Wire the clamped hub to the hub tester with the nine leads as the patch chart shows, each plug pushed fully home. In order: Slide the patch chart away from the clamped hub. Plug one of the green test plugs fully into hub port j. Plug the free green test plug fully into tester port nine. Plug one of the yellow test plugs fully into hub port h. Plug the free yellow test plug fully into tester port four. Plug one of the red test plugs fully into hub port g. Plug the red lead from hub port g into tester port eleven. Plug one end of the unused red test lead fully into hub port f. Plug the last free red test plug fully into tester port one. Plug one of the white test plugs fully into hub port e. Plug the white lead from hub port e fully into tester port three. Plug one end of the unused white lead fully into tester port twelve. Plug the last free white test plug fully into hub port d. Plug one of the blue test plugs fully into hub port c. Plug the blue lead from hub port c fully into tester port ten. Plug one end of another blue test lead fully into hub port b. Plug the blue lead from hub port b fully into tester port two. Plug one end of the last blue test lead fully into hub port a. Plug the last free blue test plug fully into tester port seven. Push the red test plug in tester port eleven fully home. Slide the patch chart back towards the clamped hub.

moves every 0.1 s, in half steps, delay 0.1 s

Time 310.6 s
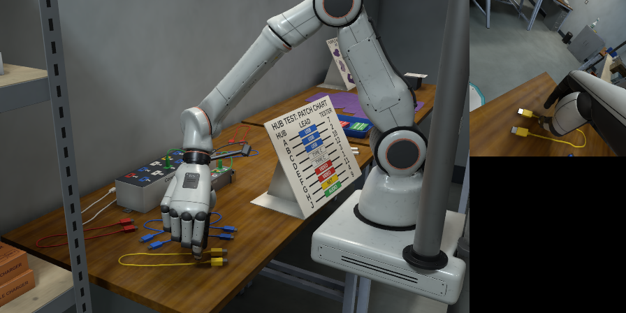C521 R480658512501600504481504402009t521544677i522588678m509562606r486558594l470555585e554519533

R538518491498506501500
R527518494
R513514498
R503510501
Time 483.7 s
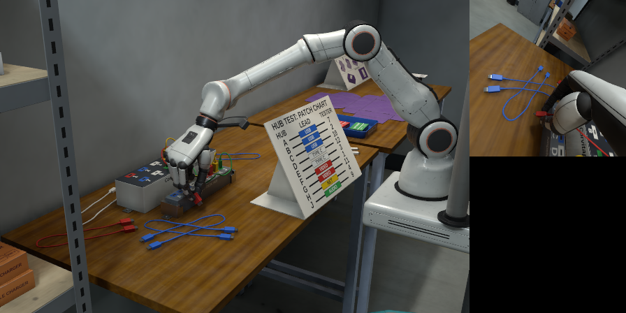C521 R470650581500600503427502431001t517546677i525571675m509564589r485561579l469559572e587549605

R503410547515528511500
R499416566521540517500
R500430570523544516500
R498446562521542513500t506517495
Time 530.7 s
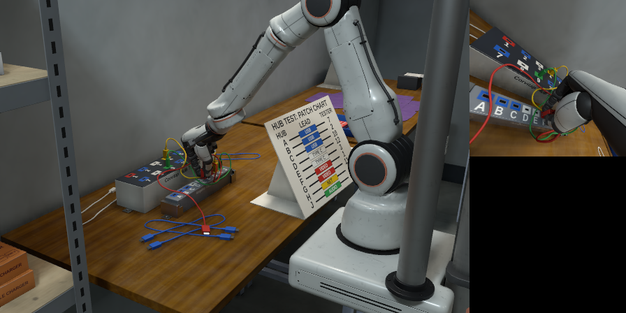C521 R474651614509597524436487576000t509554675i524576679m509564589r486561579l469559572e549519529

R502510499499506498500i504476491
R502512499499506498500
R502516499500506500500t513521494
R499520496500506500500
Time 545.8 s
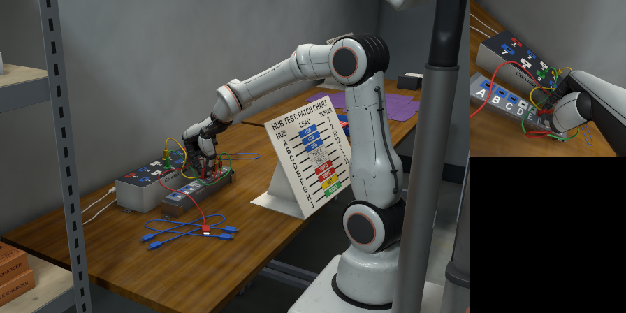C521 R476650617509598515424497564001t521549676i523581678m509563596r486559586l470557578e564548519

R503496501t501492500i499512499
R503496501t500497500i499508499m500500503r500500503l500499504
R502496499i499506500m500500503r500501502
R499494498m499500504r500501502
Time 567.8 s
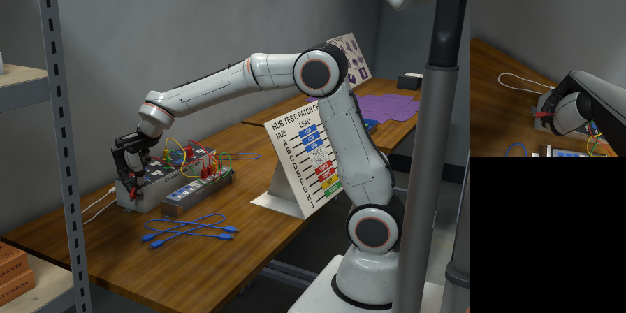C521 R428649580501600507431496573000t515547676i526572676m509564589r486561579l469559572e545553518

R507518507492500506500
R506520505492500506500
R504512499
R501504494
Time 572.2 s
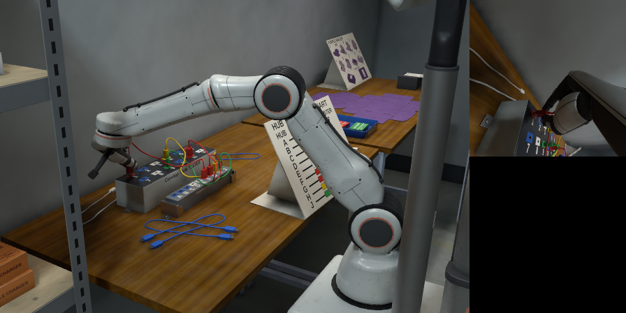C521 R421639600532576556427482566000t515550676i523576678m509564589r486561579l469559572e524565519

R506500505465506519500
R508502504463506520500
R506500505464506522500
R507496507465506524500t508518495i503484494
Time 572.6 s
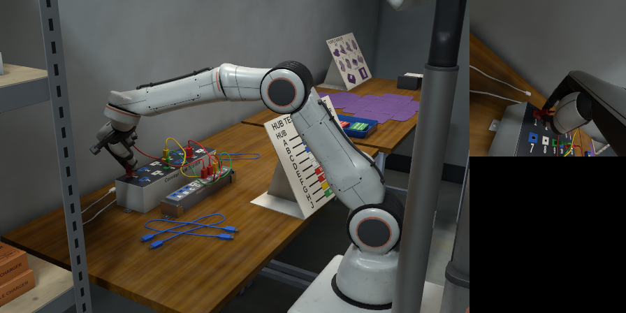C521 R422640601522592532433490573000t515550676i523576678m509564589r486561579l469559572e529563523

R507496507467506523500
R507496507469504519500
R505496507475504517500
R505496504483502511500
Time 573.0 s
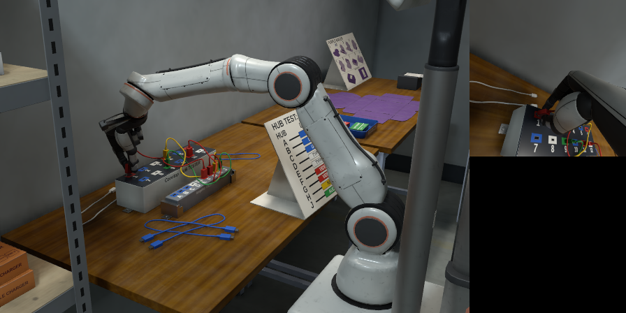C521 R422640601509599511436498577000t516550676i524576678m509564589r486561579l469559572e533561527

hold
R503498501
hold
hold
hold
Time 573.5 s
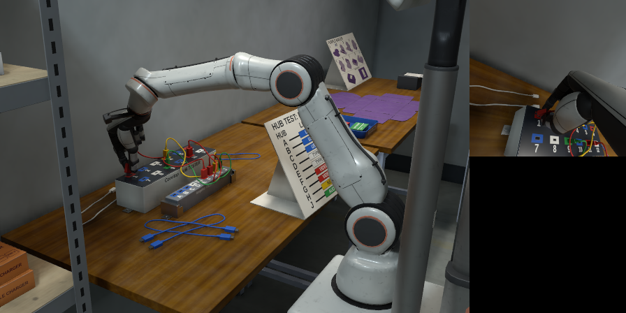C521 R422640601507599508436499577000t516550676i524576678m509564589r486561579l469559572e533561527

R503494501
R503488501
R504480502
R504478502
R504480502
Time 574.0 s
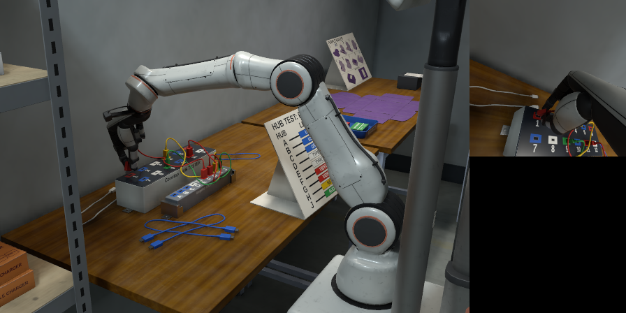C521 R422637601508599508436499577000t516550676i524576678m509564589r486561579l469559572e534561527

R504484502
hold
hold
hold
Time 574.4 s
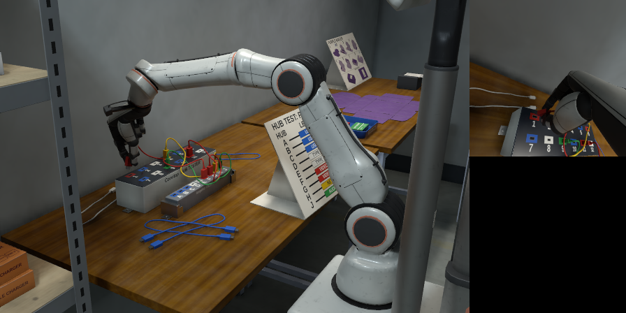C521 R422635602507599508436499577000t516550676i524576678m509564589r486561579l469559572e534560527

R502502499507498500500
R503508498516496499500
R504514495521494498500
R504516495521494498500
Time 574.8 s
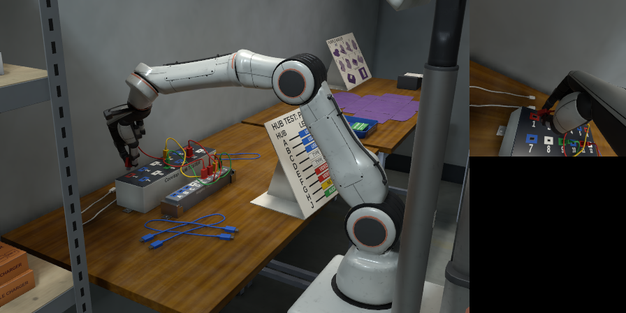C521 R423636602508598515435494575000t516550676i524576678m509564589r486561579l469559572e535559525

R502516496513496498500
R502512499506498498500
R503508501
R503508501
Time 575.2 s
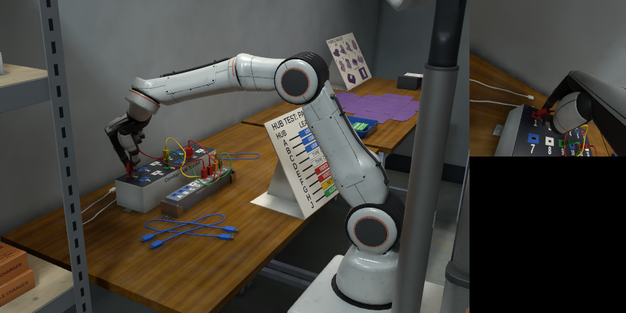C521 R423640602509597524432488573000t516550676i524576678m509564589r486561579l469559572e535559524

R504506502
R506504505
R506504505503500501500
R505504504506500498500
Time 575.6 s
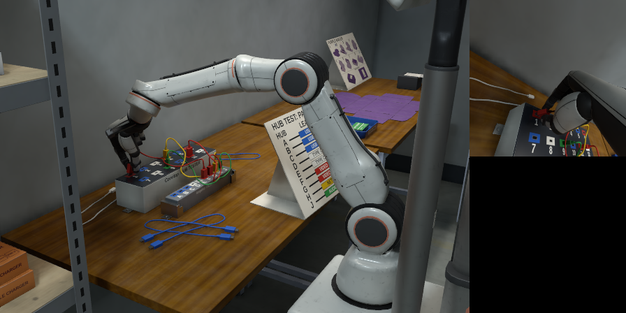C521 R423641602509597524432488573000t516550676i524575678m509564589r486561579l469559572e535559524

R501504497513500491500
R496506491521500485500
R493506486523500487500
R493506486519500489500
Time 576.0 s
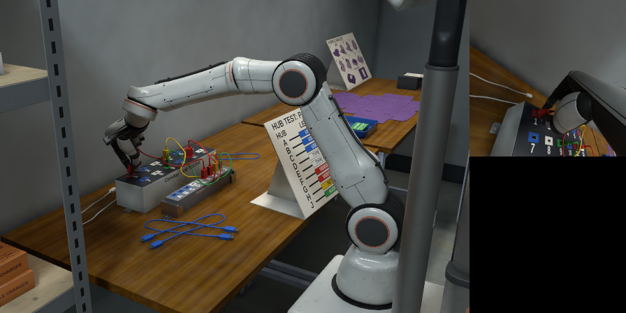C521 R423641602515593535431485571000t516550676i524576678m509564589r486561579l469559572e532560522

hold
hold
hold
hold
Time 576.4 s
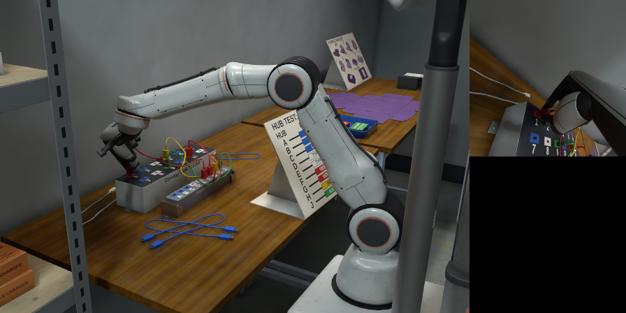C521 R422641601519589541431483570000t515551676i524576678m509564589r486561579l469559572e531561521

R503504498489502505500
R504504502479506512500
R505504504472508516500
R505502504470506520500
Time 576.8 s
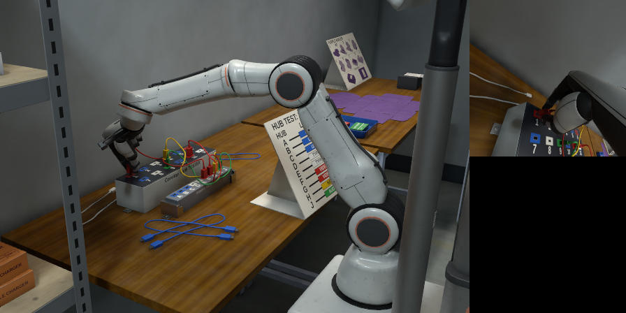C521 R422641602513595529434487574000t514551676i524576678m509564589r486561579l469559572e533560523

R506502501470506520500
R506502501474506518500
R502502499483504511500
hold
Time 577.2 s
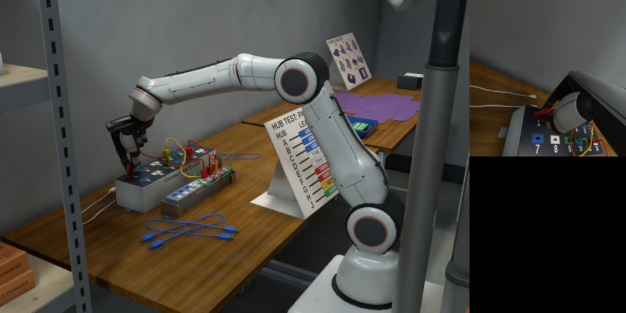C521 R423642602503599512438492578000t515551676i524576678m509564589r486561579l469559572e536559526

hold
hold
R501498497
R502492499
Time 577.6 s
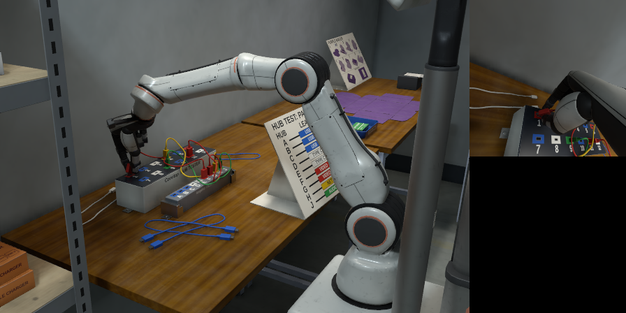C521 R422641602502599511439492579000t515551676i524576678m509564589r486561579l469559572e536559526

R502486499
R504478502
R506478501
R504482502
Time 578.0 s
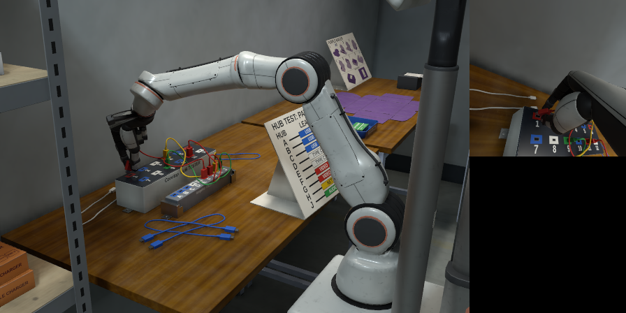C521 R423638602502599511439492578000t516551676i524576678m509564589r486561579l469559572e537558525

hold
hold
hold
R502500496511498495500
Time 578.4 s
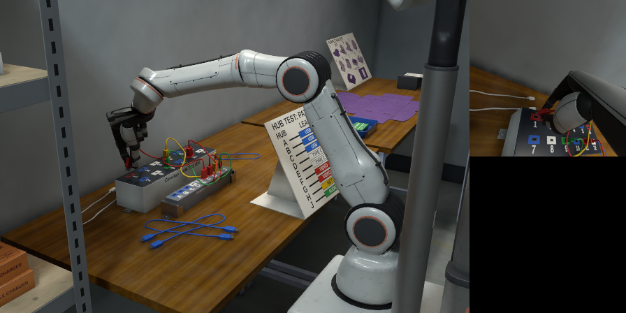C521 R423637602502599511439492579000t516551676i524576678m509564589r486561579l469559572e537559525

R503502493522494490500
R499504488533492487500
R499508488536492485500
R499512491527494489500
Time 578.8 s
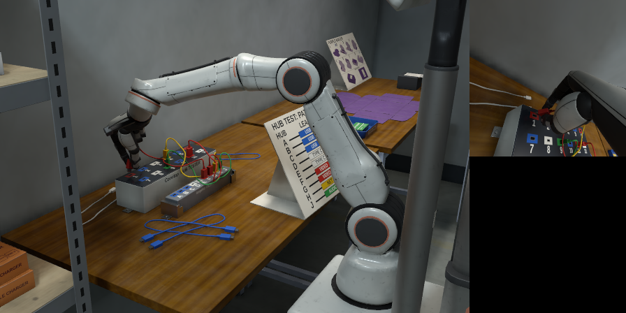C521 R423638601510594532434482573000t516551676i524576678m509564589r486561579l469559572e536558522

R501514497514496495500
R503512501
R503510501
R504506502500500500500
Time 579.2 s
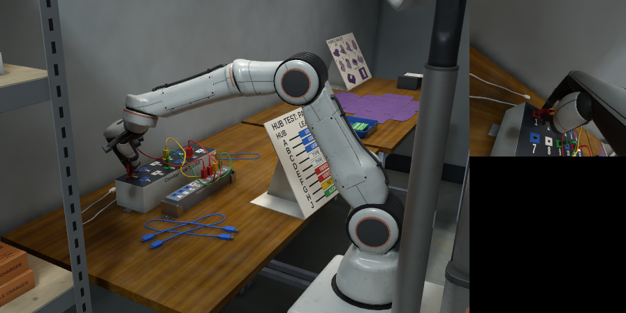C521 R423641601512592538432479570000t516551676i524576678m509564589r486561579l469559572e535559521

R506504505
R506502505502500499500
R506502505505500497500
R502506499513500491500
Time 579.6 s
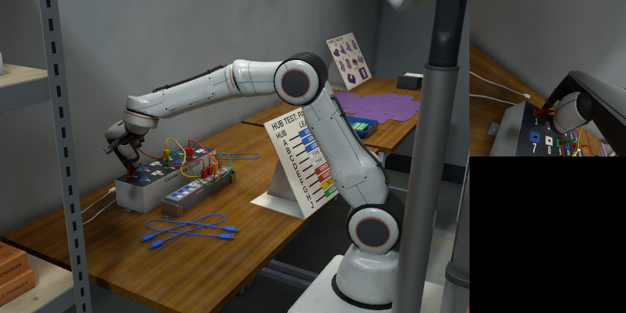C521 R423641602513591540432479570000t516550676i524576678m509564589r486561579l469559572e534559521

R497508492523500487500
R493508486524500486500
R494508487519500489500
R497506492510500493500
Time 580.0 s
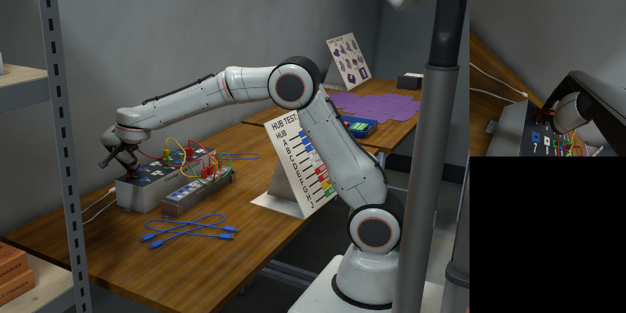C521 R423642601520583553430475567000t516551676i524576678m509564589r486561579l469559572e530561519

hold
hold
R502504499490500507500
R503502501480502514500
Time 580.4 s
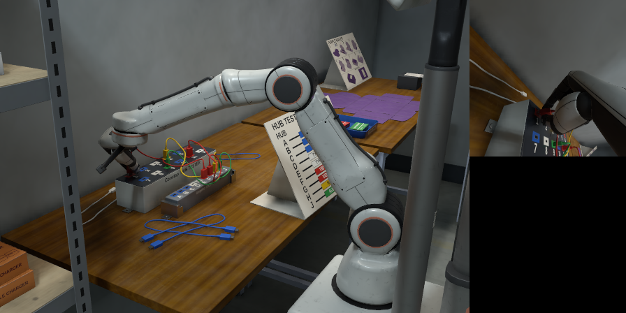C521 R422642601520583552430475567000t515551676i524576678m509564589r486561579l469559572e530561519

R507502503471502518500
R505502504467502520500
R505502504467502523500
R504500502467502523500
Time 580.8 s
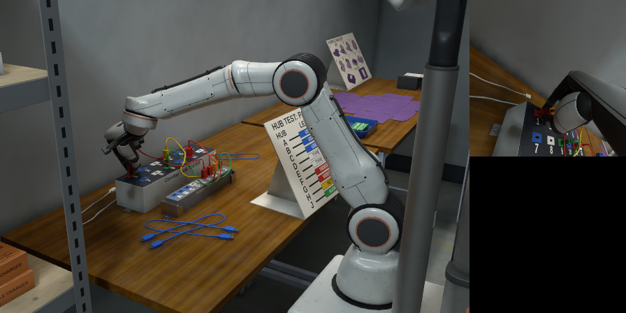C521 R423642602508594532434481573000t514552675i524577678m509564589r486561579l469559572e535558522

R506502501470502520500t510516495i503482493
R505502504475504517500
R504502502485502510500
hold
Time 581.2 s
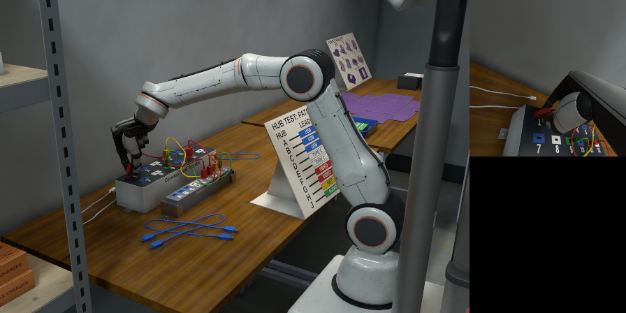C521 R423642602498599516437487576000t515552675i524576678m509564589r486561579l469559572e539557524

hold
hold
R503498498
R503494498
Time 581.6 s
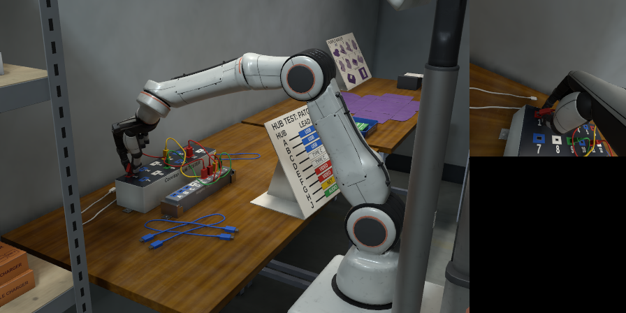C521 R423642602498599515437487576000t515551675i524576678m509564589r486561579l469559572e539557524

R503484501
R504476502
R504478502
R504486502
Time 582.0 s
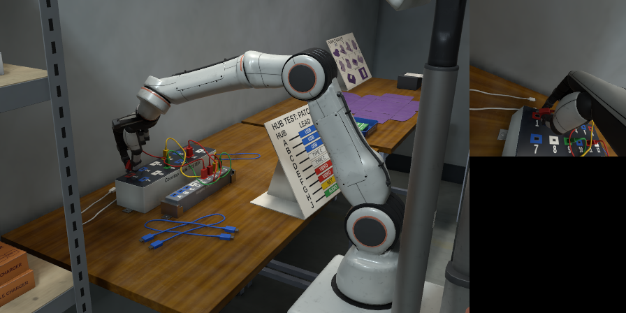C521 R423638602497599515437487577000t517551676i524576678m509564589r486561579l469559572e540556524

R501492502
hold
hold
hold
R503494486498500501500t506516496i502484494
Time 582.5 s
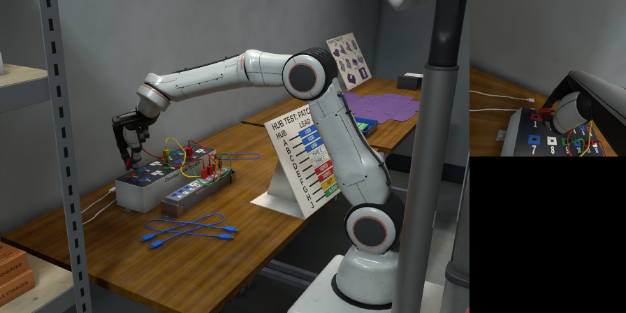C521 R423638602497599515437487577000t517551676i524576678m509564589r486561579l469559572e540556524

R503494469498498501500
R499512435497496502500t505514496i501485495
R497534407495494503500i501486495
R496548391493492505500
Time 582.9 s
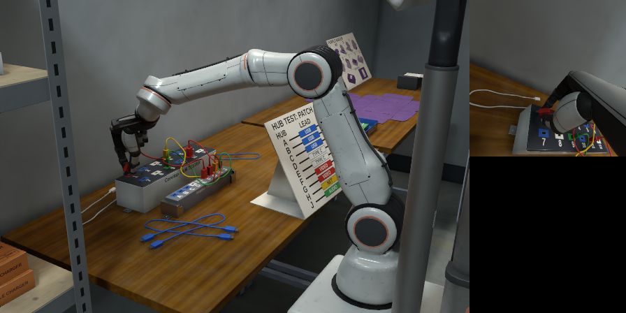C521 R422641589495599513435487575000t517550676i524576678m509564589r486561579l469559572e543554520

R497550389492492503500
R499560385491492501500
R498554395492492503500
R499550423
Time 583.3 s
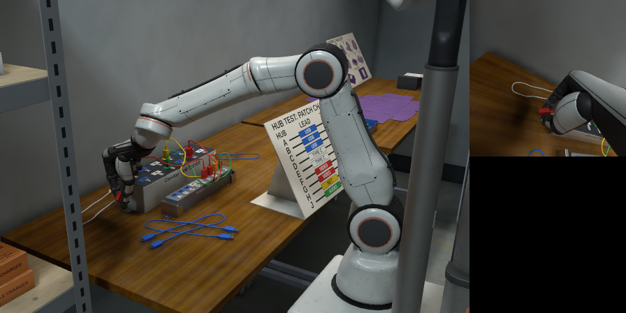C521 R421653565492599508431489572000t517550676i524577678m509564589r486561579l469559572e545552514

R500548454494498502500
R501538480t506513497
R504526495
R503518501
